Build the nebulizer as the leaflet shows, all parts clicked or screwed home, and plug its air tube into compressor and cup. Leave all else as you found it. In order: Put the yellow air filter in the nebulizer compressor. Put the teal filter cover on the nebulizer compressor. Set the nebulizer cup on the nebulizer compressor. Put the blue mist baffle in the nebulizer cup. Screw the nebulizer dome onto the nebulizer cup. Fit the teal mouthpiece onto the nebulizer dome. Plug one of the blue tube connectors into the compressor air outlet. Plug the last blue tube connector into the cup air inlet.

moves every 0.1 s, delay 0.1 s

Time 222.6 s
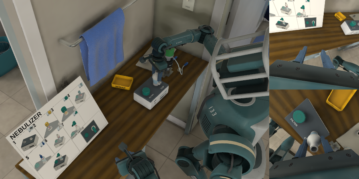C548 R529769518501600501460500592044e591725557 L489757393467570563588499548048e551722298

R500500501501550500500
R500500501502551500500
R500500501502551500500
R500500501501550500500
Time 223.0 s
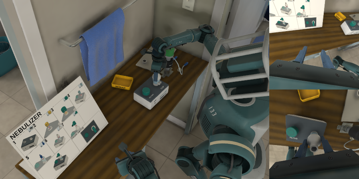C548 R529769518501600501535499594044e591724557 L489757393467570563588499548048e551722298

R500500501501551500500
R500500501502550499500
R500500501501550499500e498496500
R500500501501545500500
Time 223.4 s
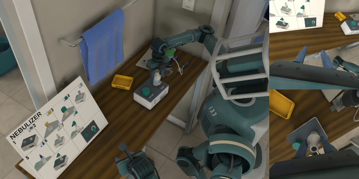C548 R528769518501600501590499544044e591725557 L489757393467570563588499547048e551722298

R500500501501538499500
R500500501501526499500
hold
hold
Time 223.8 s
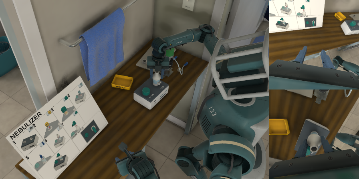C548 R528769518501600501600499497044e591724557 L489757393467570563588499548048e551722298

hold
R500500501501505499500
R500500501501510499500
R500500501500511499500
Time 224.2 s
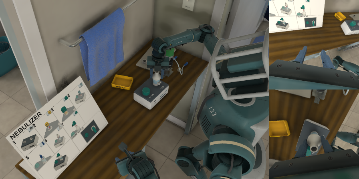C548 R528769518501600501600499491044e591724557 L489757393467570563588499548048e551722298

R500500501500510499500
hold
hold
R500500501500506499500
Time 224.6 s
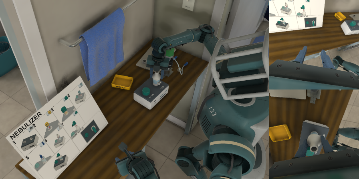C548 R528769518501600501598499480044e591724557 L489757393467570563588499548048e551722298

R500500501500511499500
R500500501500502499500
R501500501501492499500
R501500501501498499500
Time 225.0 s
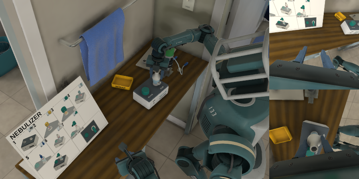C548 R528769518501600501597499476044e591724557 L489757393467570563588499548048e551722298

R501500501500509499500
R501500501500509500500
hold
hold
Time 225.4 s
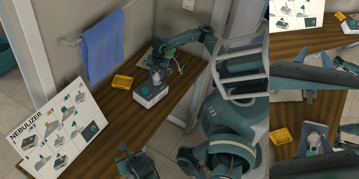C548 R528769518501600501595500470044e591724557 L489757393467570563588499548048e551722298

R501500500500502499537
hold
hold
hold
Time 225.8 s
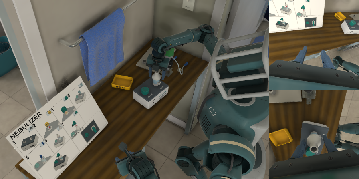C548 R529769518502600501595499468063e591724557 L489757393467570563588499547048e551722298

hold
hold
R499498500
R500491500
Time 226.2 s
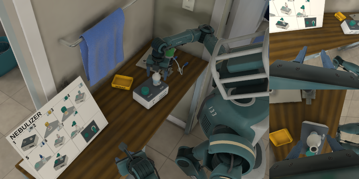C548 R529769518502600501595499468081e591724557 L489757393467570563588499548048e551722298

R500483501500499500500
R497477508501496500500
R494477517503493500500
R490488530504489499500
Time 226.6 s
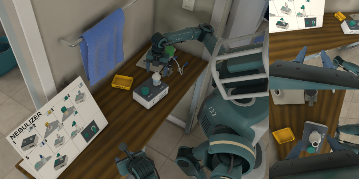C548 R528761520502600502596499472081e590722557 L489757393467570563588499548048e551722298

R488502540505485499500
R487509545506483499500
R486509545506483499500
R487509545506483500500e503499501
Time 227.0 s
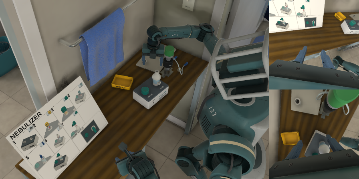C548 R522761538502599510600499494081e590722557 L489757393467570563588499548048e551722298

R490509545507483501500e506499502
R493509546507483501500e508501502
R495509545506482501500e510502502
R498509545506483502500e513501502
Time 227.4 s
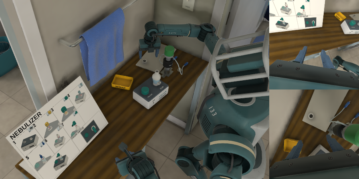C548 R518765555499598518599498517081e592722557 L489757393467570563588499547048e551722298

R501509545506483503500
R505509545506483503500
R507509545506483503500
R510509543506483503500
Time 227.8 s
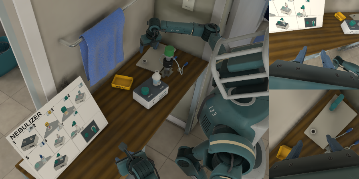C548 R519769577489596525590499544081e598723558 L489757393467570563588499547048e551722298

R513509542506482503500
R517509540505483503500
R520508539505483504500
R522508537505483505500
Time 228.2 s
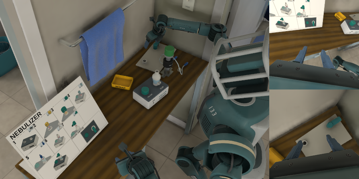C548 R525773595478594527575498566081e608724559 L489757393467570563588499547048e551722298

R524507535505483505500
R524507534504483504500
R523507531504485504500
R518506524503488504500
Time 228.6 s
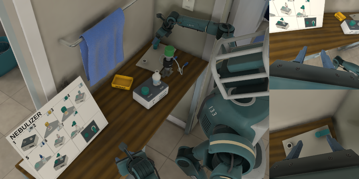C548 R535777611465590525556498583081e618723558 L489757393467570563588499547048e551722298

R512503515502492502500
R506502507501496501500
hold
R500500500
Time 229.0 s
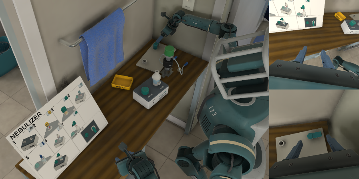C548 R540778616460588523547498588081e621723558 L489757393467570563588499548048e551722298

hold
R499501501500500500494
R496508502500500499500
R493517503500501499500
R489524505
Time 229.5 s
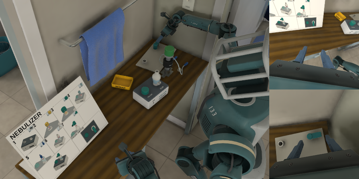C548 R539779617460589523547498588075e620723558 L489757393467570563588499547048e551722298

R488527506500501500500
R489524506
R492519505
R496510503
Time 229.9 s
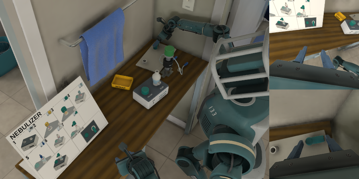C548 R534790619461589524548498587075e613726559 L489757393467570563588499548048e551722298

hold
hold
hold
R500500500500500500479
hold
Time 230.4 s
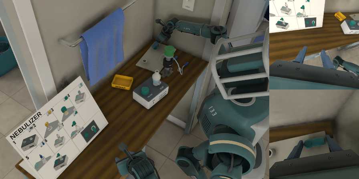C548 R533793620461589524548498587075e611728559 L489757393467570563588499548048e551722298

hold
hold
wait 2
R500499500
R499493500
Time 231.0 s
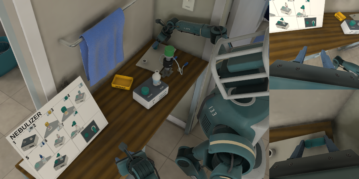C548 R533793620461589524548498587064e611728559 L489757393467570563588499548048e551722298

R500485499
R504477494
R510474488
R519482478
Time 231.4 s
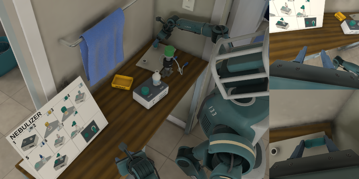C548 R534787619461589524548498587064e613726559 L489757393467570563588499548048e551722298

R527493470
R531499466e544489491
R531501465e541491488
R529501467e538494486
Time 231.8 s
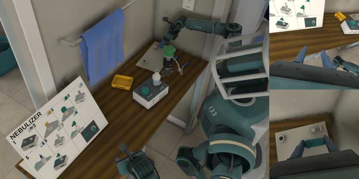C548 R543782609461589524549497587064e630721556 L489757393467570563588499547048e551722298

R526501471e531492486
R520501478e522493489
R513501485e515496492
R506501493
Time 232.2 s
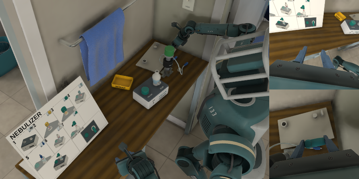C548 R556782595460589524549498587064e644717550 L489757393467570563588499547048e551722298

hold
R500500500
hold
R500499500
R500495500e499495500 L500495500e500495500
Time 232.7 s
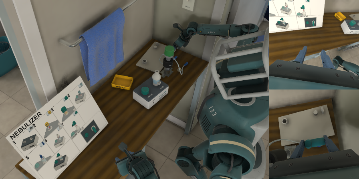C548 R557782593460589524548498587064e646717549 L489757393467570563588499547048e551722298

R500487500e499487500 L500487500e500487500
R500480500e500482500 L500479500e500481500
R500475500e500480500 L500475500e500480500
R500477500e500480500 L500477500e500480500
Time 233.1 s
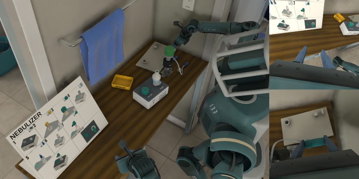C548 R557777593460589524549498587064e646712549 L489752393467570563588499548048e551717298

R500480500e500481500 L500480500e500481500
R500482500e499481500 L500482500e500481500
R500484500e499482501 L500484500e500482500
R500490500e499484501 L500490500e500484500
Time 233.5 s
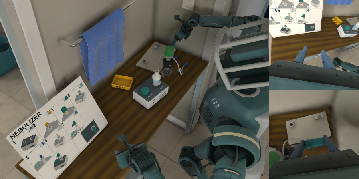C548 R557767593460589524548498587064e646704549 L489742393467570563588499548048e551708298

hold
hold
hold
hold
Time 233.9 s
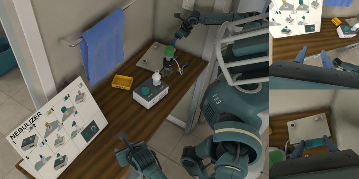C548 R557765593460589524548498587064e646700549 L489740393467570563588499547048e551704298

hold
B500501499
L500500500 B499504496
B498509492
B497515487
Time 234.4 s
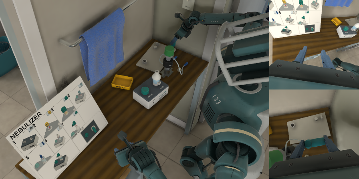C548 R558765593461589524549498587064e646700548 L489740393467570563588499547048e551704298

B497520483
B496524480
B495527477
B495530474
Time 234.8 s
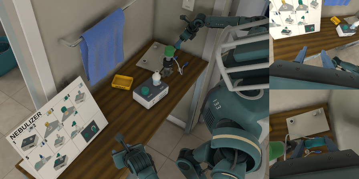C548 R565765586462589526553498585064e652700538 L487740391470570564590499543048e544704292

B495533472
B495535470
B494536468
B494537468
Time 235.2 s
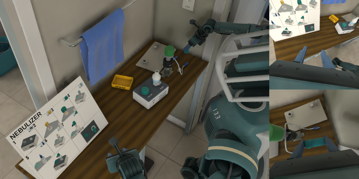C548 R578765575464589529560498580064e660700519 L483740386476570567594499535048e532704284

B494537469
B494536469
R500500500500500499500 B494534471
B495532473
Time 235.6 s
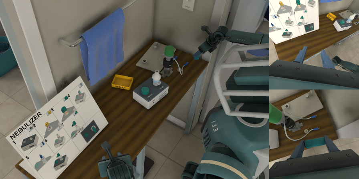C548 R591764561467589532568498574064e667700497 L478740382482570569597499526048e517704275

B496529475
B496526477
B496522481
B497517485
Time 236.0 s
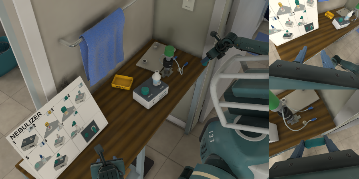C548 R601764548470589535573498568064e671700479 L474740379488570570598499518048e504704270

B498513489
B498508493
hold
hold
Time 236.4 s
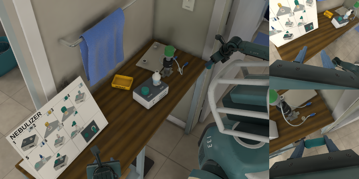C548 R605764542472589536575498566064e673700471 L472740378490570570599499514048e498704267

hold
hold
hold
hold
